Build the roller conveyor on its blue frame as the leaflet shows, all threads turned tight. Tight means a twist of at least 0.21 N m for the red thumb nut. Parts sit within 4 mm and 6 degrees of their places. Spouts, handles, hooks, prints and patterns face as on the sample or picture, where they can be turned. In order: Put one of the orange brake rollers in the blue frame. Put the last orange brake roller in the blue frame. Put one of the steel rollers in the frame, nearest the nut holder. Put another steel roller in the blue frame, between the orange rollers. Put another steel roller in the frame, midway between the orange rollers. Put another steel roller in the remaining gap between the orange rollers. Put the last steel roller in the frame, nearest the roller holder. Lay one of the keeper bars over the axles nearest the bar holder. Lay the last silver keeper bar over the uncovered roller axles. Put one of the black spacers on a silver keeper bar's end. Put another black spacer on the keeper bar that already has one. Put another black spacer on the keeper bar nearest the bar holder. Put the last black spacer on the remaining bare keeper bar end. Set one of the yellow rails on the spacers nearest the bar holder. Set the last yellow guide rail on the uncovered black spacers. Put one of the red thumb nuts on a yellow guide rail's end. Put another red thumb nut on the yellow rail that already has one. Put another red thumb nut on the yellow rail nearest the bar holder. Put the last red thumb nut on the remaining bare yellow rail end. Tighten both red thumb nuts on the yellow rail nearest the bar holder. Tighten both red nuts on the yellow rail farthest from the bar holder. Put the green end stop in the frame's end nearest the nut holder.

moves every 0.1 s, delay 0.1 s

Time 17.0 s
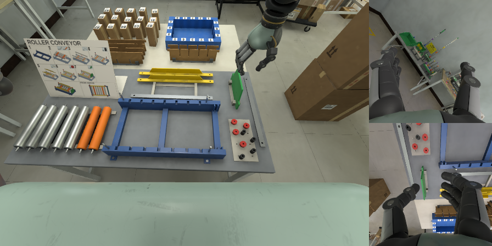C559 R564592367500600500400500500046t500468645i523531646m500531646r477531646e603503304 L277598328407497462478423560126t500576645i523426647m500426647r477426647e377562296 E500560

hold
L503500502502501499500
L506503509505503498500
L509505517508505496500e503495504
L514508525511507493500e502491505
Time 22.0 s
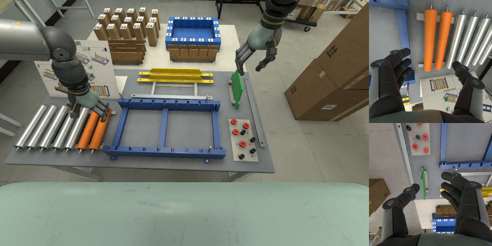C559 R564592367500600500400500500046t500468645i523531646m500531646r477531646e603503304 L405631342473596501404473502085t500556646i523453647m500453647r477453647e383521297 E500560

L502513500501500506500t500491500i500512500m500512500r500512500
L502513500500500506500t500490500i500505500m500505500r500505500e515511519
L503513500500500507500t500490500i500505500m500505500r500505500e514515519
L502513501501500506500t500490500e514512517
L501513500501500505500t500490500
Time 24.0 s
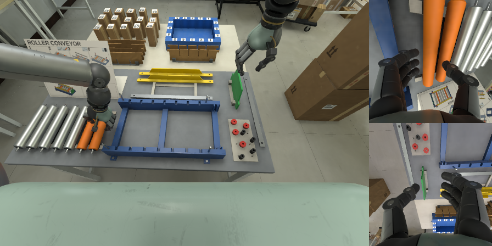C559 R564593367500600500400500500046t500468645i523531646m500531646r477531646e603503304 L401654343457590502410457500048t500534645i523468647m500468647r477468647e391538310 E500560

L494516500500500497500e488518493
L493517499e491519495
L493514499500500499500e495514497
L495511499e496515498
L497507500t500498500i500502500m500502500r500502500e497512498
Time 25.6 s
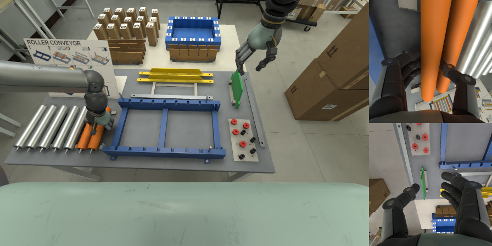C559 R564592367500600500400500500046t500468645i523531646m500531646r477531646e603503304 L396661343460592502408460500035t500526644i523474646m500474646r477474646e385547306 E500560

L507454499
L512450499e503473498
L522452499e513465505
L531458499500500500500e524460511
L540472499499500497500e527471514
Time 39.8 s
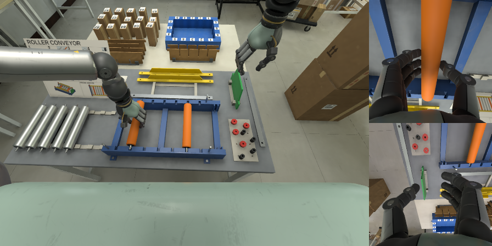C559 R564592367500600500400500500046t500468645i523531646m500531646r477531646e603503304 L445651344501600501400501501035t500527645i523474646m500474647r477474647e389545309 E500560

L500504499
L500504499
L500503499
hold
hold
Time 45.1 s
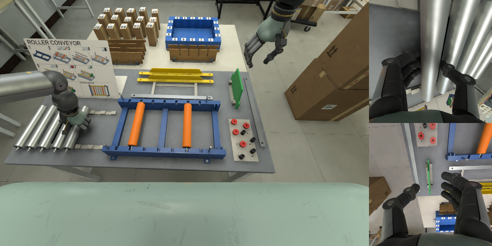C559 R574593378500600500400500500046t500468645i523531646m500531646r477531646e600505307 L366662344458591502409458500035t500526644i523473647m500474647r477474647e372552290 E500560

L505464499
L511456499
L520454499500500499500
L530456499e506478507
L538462499e514469517
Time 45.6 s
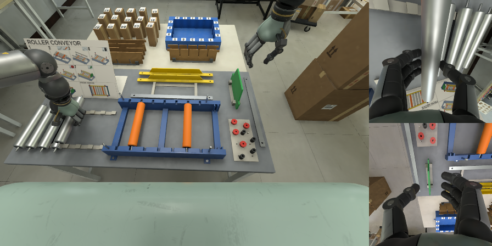C559 R574593378500600500400500500046t500468645i523531646m500531646r477531646e601505308 L372642344460592502408460500035t500527645i523474647m500474646r477474646e369546286 E500560

L545470498500500499500e520469523
L548479498499500498500e522473524
L550486497499500497500t500486496i500508498m500508498r500508498e527473526
L551491498500500497500e531475527
L552495498500500497500e531483527
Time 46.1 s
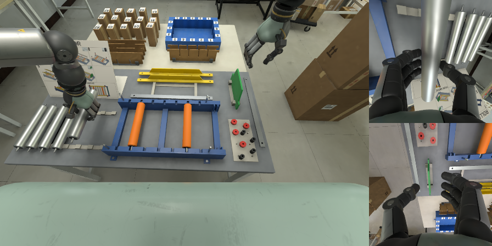C559 R574593378500600500400500500046t500468645i523531646m500531646r477531646e600505308 L398631344463593502407463501035t500527645i523474647m500474646r477474646e379530296 E500560

L552498498500499497500e533485526
L553499497499500496500e534488525
L553499498499500496500e534494524
L552500498500500497500e532500523
L551501498500500497500e535496521
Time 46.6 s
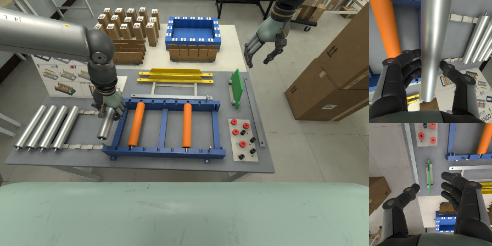C559 R574593377500600500400500500046t500468645i523531646m500531646r477531646e600505307 L427631343469595502405469501035t500527645i523474647m500474646r477474646e396522309 E500560

L552500498500500496500e539491518
L552500499500500496500e537494516
L552500499500500496500e537502516
L552500498500500496500e534504514
L552500498500500496500e536506513
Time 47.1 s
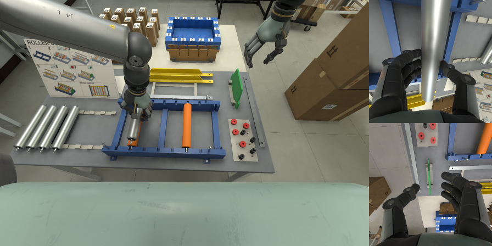C559 R574593377500600500400500500046t500468645i523531646m500531646r477531646e600505307 L456632343475597501403475501035t500527645i523474647m500474646r477474646e416521319 E500560

L551500498500500496500e536506511
L552501499
L551501499501500497500
L553502498501500496500
L551502498500500497500
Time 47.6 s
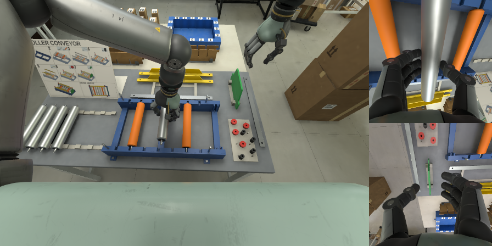C559 R574593377500600500400500500046t500468645i523531646m500531646r477531646e600505307 L485633343481598501402481501035t500527645i523474647m500474646r477474646e436524325 E500560

L551505498500500497500e543510502
L551507498500500496500e542511500
L549512498500501496500e540516499
L545516499e541519497
L534520499501500498500e533521497
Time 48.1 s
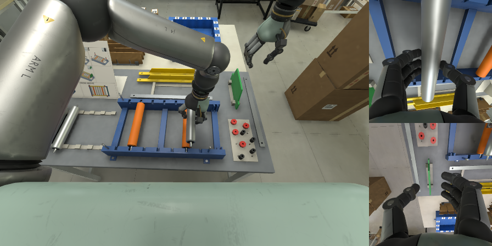C559 R574593377500600500400500500046t500468645i523531646m500531646r477531646e600505307 L514638343487599500401487501035t500527645i523474647m500474646r477474646e458530326 E500560

L523522498e525520497
L511519499e514519499
L503512499e504515501
L499505499
hold
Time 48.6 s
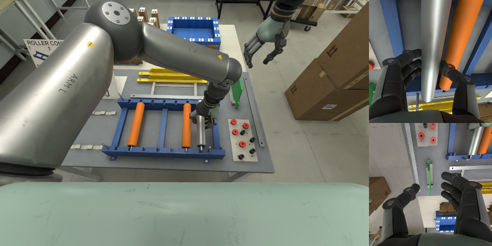C559 R574593377500600500400500500046t500468645i523531646m500531646r477531646e599505307 L523649342488599501401488501035t500527645i523474647m500474646r477474646e470541325 E500560

hold
hold
hold
hold
L497498498
hold
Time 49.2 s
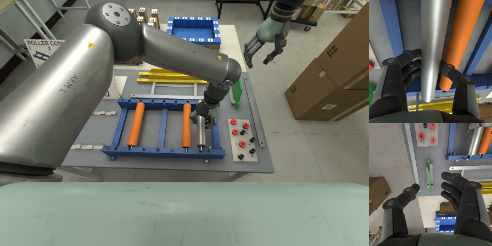C559 R574593377500600500400500500046t500468645i523531646m500531646r477531646e600505307 L523649343488599501401488501035t500527645i523474647m500474646r477474646e470541326 E500560

L498498499
hold
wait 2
L499500498499500500500
L499502498498500500500
L499503498
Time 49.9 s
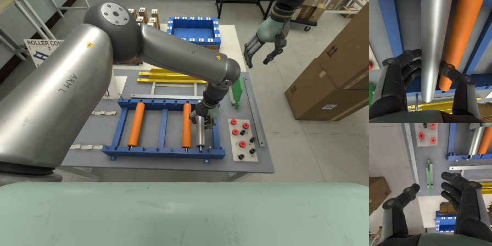C559 R574593377500600500400500500046t500468645i523531646m500531646r477531646e600505307 L522649342488599500401488501035t500527645i523474647m500474646r477474646e469541326 E500560

L499504499
L499504499
L499503499
L499503499
L499504499
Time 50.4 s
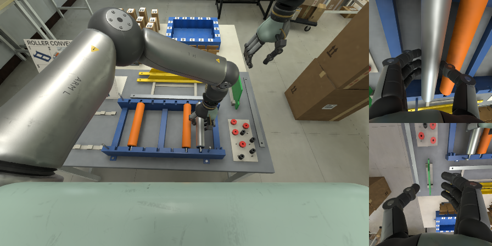C559 R574593377500600500400500500046t500468645i523531646m500531646r477531646e600505307 L522652342488599499401488501035t500527645i523474647m500474646r477474646e470543326 E500560

L499504498
L499504499
L499502499
hold
hold
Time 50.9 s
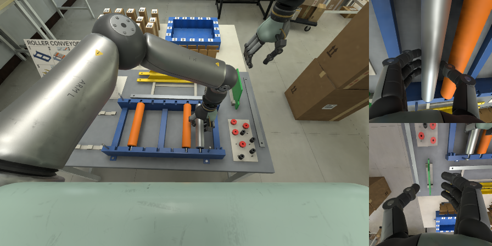C559 R574593377500600500400500500046t500468645i523531646m500531646r477531646e600505307 L522655342488599499401488501035t500527645i523474647m500474646r477474646e470546326 E500560

hold
L499500499t500493498i500504499m500504499r500504499
Lt500499500i500501500m500501500r500501500
Lt500501500i500499500m500499500r500499500
L499498499m500499500r500499500
Lt500501500i500499500m500499500r500499500
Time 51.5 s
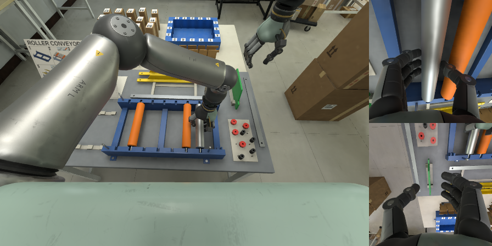C559 R574593377500600500400500500046t500468645i523531646m500531646r477531646e600505308 L522655342488599499401488501037t500529645i523474647m500474647r477474647e470546326 E500560

L499497499i500499500m500499500r500499500
L499492499t500503500i500497500m500497500r500497500
L498485499
L493479499
L486475499
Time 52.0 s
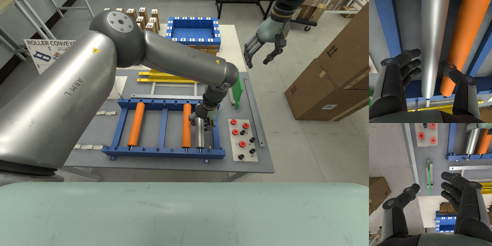C559 R574593377500600500400500500046t500468645i523531646m500531646r477531646e600505308 L522652342488599499401488501042t500531645i523471647m500471647r477471647e469543326 E500560

L472477499t500502500i500498500m500498500r500498500
L457481499e460481505
L449487500500500499500e451484504
L447492499r500499500e449489502
L448495499499500499500t500501500e451493499
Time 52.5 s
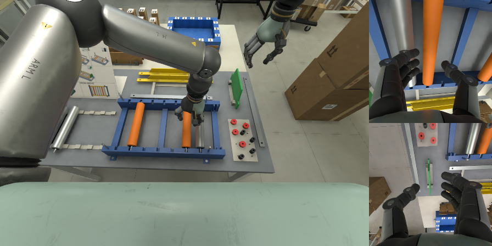C559 R574593377500600500400500500046t500468645i523531646m500531646r477531646e599505308 L505641343489599500401489501046t500533645i523469647m500469647r477469647e451534328 E500560

L448496500e451494496
L447498499500500499500e452496493
L448498499e452496490
L447499500500500499500e453497487
L448500500e456498485
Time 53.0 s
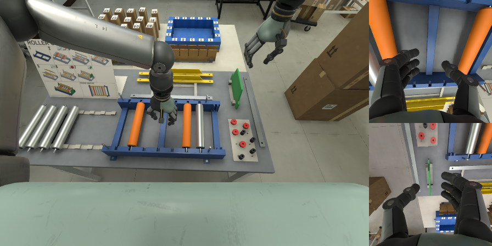C559 R574593377500600500400500500046t500468645i523531646m500531646r477531646e600505307 L477639343491600500400491501047t500533645i523468647m500468647r477468647e423530325 E500560

L447499500500499499500e455498481
L447499499e455498478
L448500499500500499500e457501476
L450500500500500499500
L449499500500500499500e459512472
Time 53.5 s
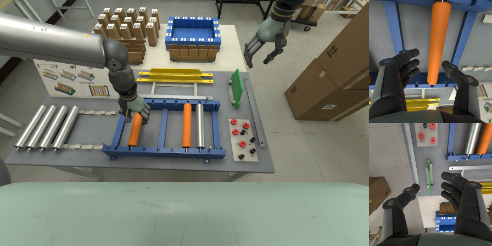C559 R574593377500600500400500500046t500468645i523531646m500531646r477531646e600505307 L448640343493600500400493501047t500533645i523468647m500468647r477468647e398529313 E500560

L448499500500500499500
L448500500500500499500
L449499501500500499500
L448499500500500499500
L449499500501500499500
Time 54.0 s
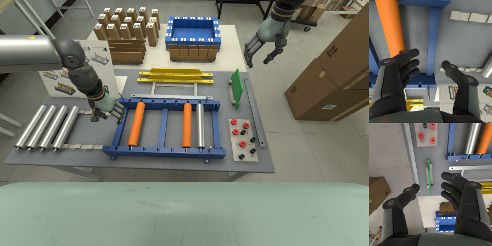C559 R574593378500600500400500500046t500468645i523531646m500531646r477531646e600505308 L419640343495600500400495501047t500533645i523468647m500468647r477468647e378534296 E500560

L449499500501500499500e480511472
L449499500500500499500e483512475
L449500501e488509481
L450501501500500500500e491505484
L450501501
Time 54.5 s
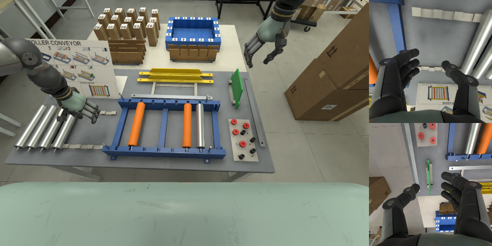C559 R574593378500600500400500500046t500468645i523531646m500531646r477531646e600505308 L390640344498600501400498501047t500533645i523468647m500468647r477468647e367540280 E500560

L450502501501500499500
L449505500
L451508500
L457513501500500500500e502510507
L465518501e503514510
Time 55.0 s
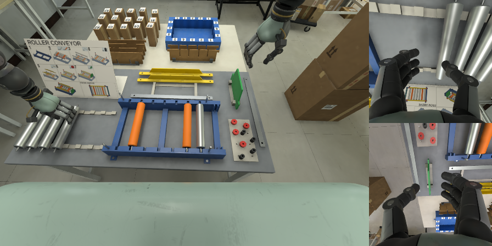C559 R574593378500600500400500500046t500468645i523531646m500531646r477531646e601505308 L361643344499600501400499501047t500533645i523468647m500468647r477468647e364543275 E500560

L480518500
L493514499
L501506499
hold
hold
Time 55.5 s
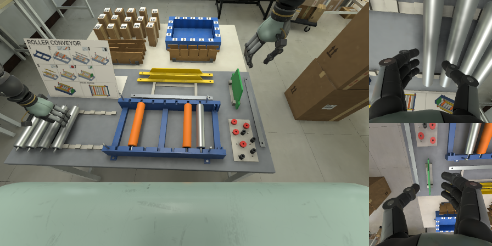C559 R574593378500600500400500500046t500468645i523531646m500531646r477531646e601505308 L351651344499600501400499501047t500533645i523468647m500468647r477468647e365548277 E500560

hold
hold
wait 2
L503498498
hold
hold
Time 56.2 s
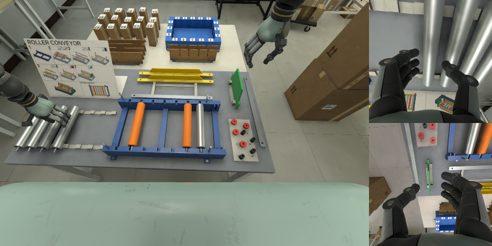C559 R574593378500600500400500500046t500468645i523531646m500531646r477531646e600505308 L351651344499600501400499501047t500533645i523468647m500468647r477468647e365548277 E500560

hold
L500503499
L500507499
L501512499
L501516499501500500500
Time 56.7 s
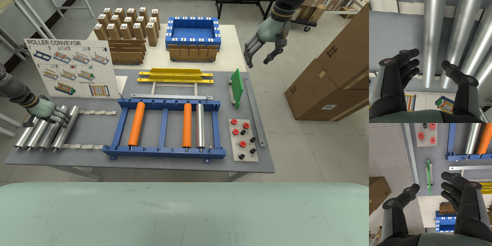C559 R574593378500600500400500500046t500468645i523531646m500531646r477531646e600505308 L351653344499600501400499501047t500533645i523468647m500468647r477468647e365548278 E500560

L501517498
L501515498
L501511499e502509506
L501508499t500498500i500502500m500502500r500502500e502510503
L500504498t500495500i500506500m500505500r500505500
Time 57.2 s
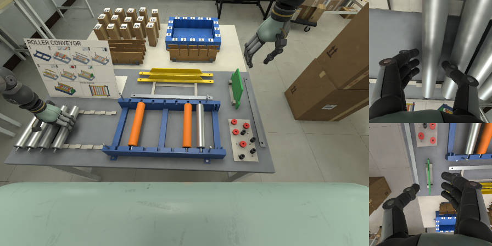C559 R574593378500600500400500500046t500468645i523531646m500531646r477531646e601505308 L351662344499600501400499501047t500533645i523468647m500468647r477468647e366552280 E500560

L499501499m500505500r500505500
Lt500495500i500506500m500505500r500505500
Lt500495500i500501500m500505500r500505500
Lt500496499i500502499m500501499r500502499
Lt500489497i500506498m500504499r500505499
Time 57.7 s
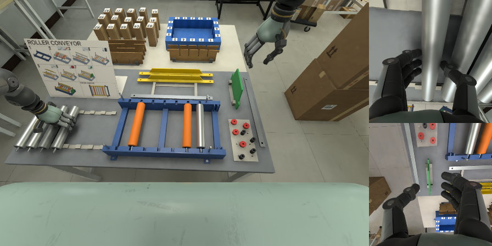C559 R574593378500600500400500500046t500468645i523531646m500531646r477531646e601505308 L351664344499600501400499501037t500529645i523474647m500474647r477474647e366554280 E500560

L501498499t500482494i500510497m500508498r500508498
L501493499
L502486499i500510498m500509498r500509498
L504474499t500484495
L507463499
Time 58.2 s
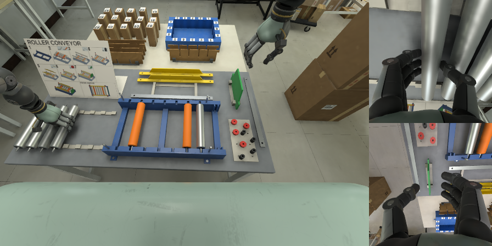C559 R574593378500600500400500500046t500468645i523531646m500531646r477531646e601505308 L351661344499600502400499501035t500527645i523475646m500475646r477475646e366553279 E500560

L516456499500500499500t500485496i500509498m500508498r500508498
L527455499
L537461499500500499500
L545468499500500498500
L549477498499500497500t500486496i500508498m500507498r500507498
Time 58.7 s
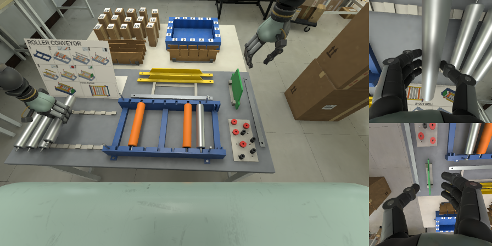C559 R574593378500600500400500500046t500468645i523531646m500531646r477531646e601505308 L362641344500600502400500501035t500527645i523475647m500475646r477475646e363547273 E500560

L552483498499500496500e505493510
L554488498499500496500e504493510
L554491498500500496500e506495513
L554495498500500496500e507493515
L554497498500500496500e509490518
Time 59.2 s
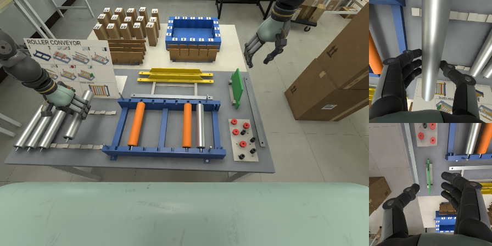C559 R574593378500600500400500500046t500468645i523531646m500531646r477531646e600505308 L390632344507600501400507501035t500527645i523475647m500475646r477475646e364544275 E500560

L555497497499500496500
L553496498499500496500
L553497498500500496500
L554497498500500496500
L554497498500500496500e517496526
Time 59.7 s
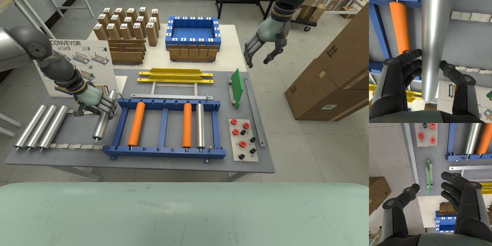C559 R574593378500600500400500500046t500468645i523531646m500531646r477531646e600505308 L420632344514599501401514500035t500527645i523475647m500475646r477475646e369541285 E500560

L554496498500500496500e518496526
L554497498500500496500e521497527
L554498498500500496500
L553498499500500496500
L554500499500500496500
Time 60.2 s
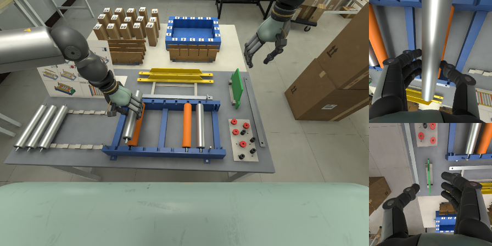C559 R574593378500600500400500500046t500468645i523531646m500531646r477531646e600505307 L450631344521598500402521500035t500527645i523475647m500475646r477475646e380540300 E500560

L553504498500500497500
L552507498501500496500
L551513499501500496500
L545519499500500497500
L534525498
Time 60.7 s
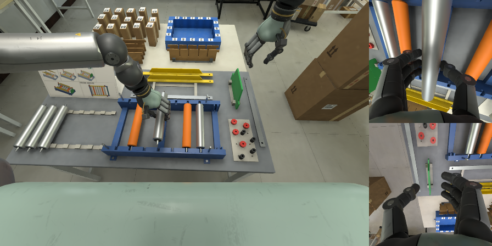C559 R574593377500600500400500500046t500468645i523531646m500531646r477531646e600505307 L479635344527596501404527500035t500528645i523475647m500475646r477475646e395545314 E500560

L521527498
L509522499
L502514499
L499505499
hold
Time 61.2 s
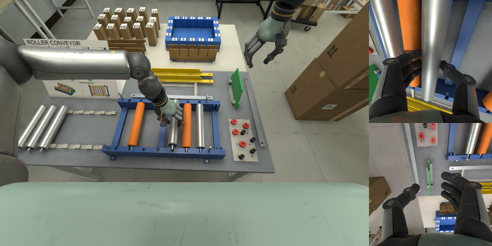C559 R574593377500600500400500500046t500468645i523531646m500531646r477531646e600505307 L491648343528596500404528500035t500528645i523475647m500475646r477475646e405553320 E500560

L499498499
hold
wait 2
L498498499
hold
L499499499
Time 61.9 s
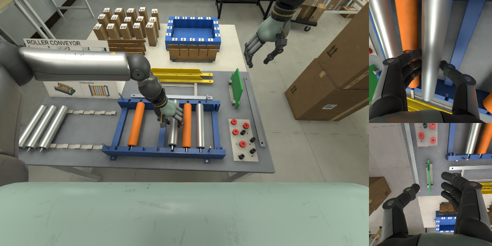C559 R574593377500600500400500500046t500468645i523531646m500531646r477531646e600505307 L490648344528596500404528500035t500528645i523475647m500475646r477475646e404554320 E500560

hold
hold
hold
L500499499
L501501499501500500500
L501503499
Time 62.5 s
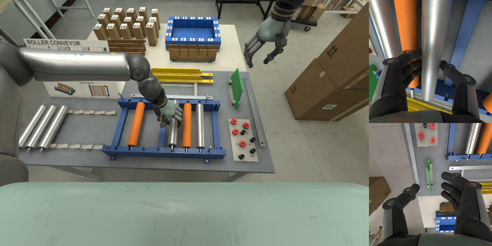C559 R574593377500600500400500500046t500468645i523531646m500531646r477531646e600505307 L490649344528596501404528500035t500528645i523475647m500475646r477475646e404554320 E500560

L500504498
L499504499
L499504499
L500503499
L500503499
